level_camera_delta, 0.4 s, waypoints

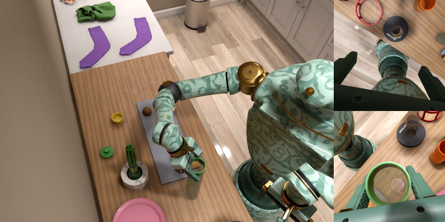R 119 947 437, 56 80 -20, -34 1 -94, 59. L 318 832 255, 0 100 0, -65 0 76, 110. Base. Camera 1196, 1 81 59, 100 -1 0

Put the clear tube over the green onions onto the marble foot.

R483406504499523500494 L501500500 B500500500
